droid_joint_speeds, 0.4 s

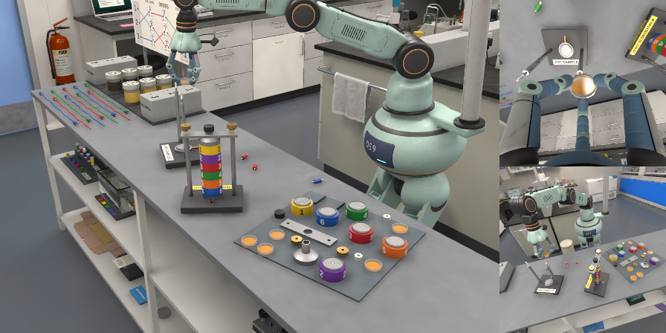R joints 25 57 25 2 89 -73, 630 -291 303, 6 -3 -100, 66 75 2, 35, tips 0 -25 146, 23 13 146, -22 13 146. Torso joints 306. Base. Camera 1176 1252 783, -40 -81 -44, -89 45 -2

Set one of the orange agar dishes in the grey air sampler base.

[0.00, -0.03, 0.05, 0.00, -0.03, 0.00, 0.85, 0.000, 0.000, 0.000, 0.000, 0.000, 0.000, 0.000, 0.000, 0.000, 0.000, 0.015, -0.140, 0.000]
